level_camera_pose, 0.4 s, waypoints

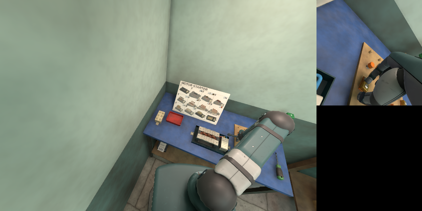R 655 928 394, 15 99 -8, 65 -4 75, 11, tips 15 29 124, 15 65 125, 7 44 74. Base. Camera 956, 0 78 63, 100 0 0
R664732348515599492565496575011t500500500i500500500m500500500 B500500500

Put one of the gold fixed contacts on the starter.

R664732349516598491564497576011
